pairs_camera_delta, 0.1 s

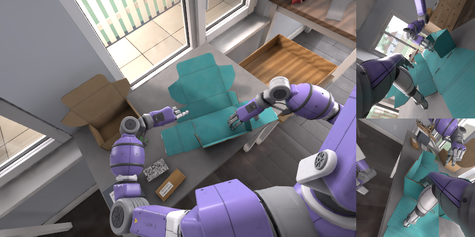R 299 22 815, 16 42 89, -94 33 1, 96, tips 15 -12 123, 21 105 125, 3 105 126, -13 107 122. L -10 -9 806, 40 -11 91, -85 34 41, 72, tips 15 12 123, 16 -106 124, 6 -44 75, -10 -40 66. Base. Camera 795, -14 -44 -89

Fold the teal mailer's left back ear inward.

R: position x=-1 y=-1 z=+1 rotation rx=+0.2 ry=+0.6 rz=-0.2 thumb thumb_x=+0 thumb_y=+0 thumb_z=+0 index index_x=+0 index_y=+1 index_z=-1 middle middle_x=+0 middle_y=-5 middle_z=+1 ring ring_x=+0 ring_y=+0 ring_z=+0 | L: position x=+0 y=+0 z=+0 grip=-1 thumb thumb_x=+0 thumb_y=-1 thumb_z=+0 index index_x=+0 index_y=+0 index_z=+0 middle middle_x=+0 middle_y=+0 middle_z=+0 ring ring_x=+0 ring_y=+0 ring_z=+0 | base forward=+0 left=+0 turn_left=+0.0
